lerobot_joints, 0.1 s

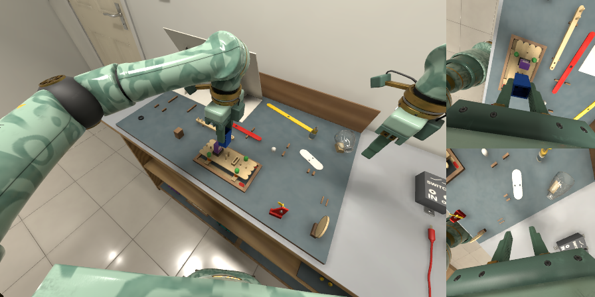R joints 119 66 -110 114 -116 105 -31, 431 -334 189, 0 0 -100, 69 -73 1, 36. L joints 88 15 -78 91 125 -124 2, 477 31 156, -1 1 -100, 90 -43 -1, 30. Torso joints 333. Base. Camera 143 6 513, 62 6 -78, 9 -100 0
{"right_j1.pos": 118.8, "right_j2.pos": 66.4, "right_j3.pos": -109.7, "right_j4.pos": 113.5, "right_j5.pos": -115.6, "right_j6.pos": 105.2, "right_j7.pos": -31.1, "right_grip.pos": 33, "left_j1.pos": 88.5, "left_j2.pos": 15.3, "left_j3.pos": -78.5, "left_j4.pos": 90.6, "left_j5.pos": 125.1, "left_j6.pos": -123.8, "left_j7.pos": 1.7, "left_grip.pos": 28, "t1.pos": 333.2, "forward.pos": 0.0, "left.pos": 0.0, "turn_left.pos": 0.0}

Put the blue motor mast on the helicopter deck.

{"right_j1.pos": 118.9, "right_j2.pos": 66.4, "right_j3.pos": -109.7, "right_j4.pos": 113.5, "right_j5.pos": -115.6, "right_j6.pos": 105.3, "right_j7.pos": -31.1, "right_grip.pos": 33, "left_j1.pos": 84.2, "left_j2.pos": 13.9, "left_j3.pos": -77.0, "left_j4.pos": 90.6, "left_j5.pos": 120.3, "left_j6.pos": -123.7, "left_j7.pos": -2.5, "left_grip.pos": 0, "t1.pos": 332.8, "forward.pos": 0.0, "left.pos": 0.0, "turn_left.pos": 0.0}
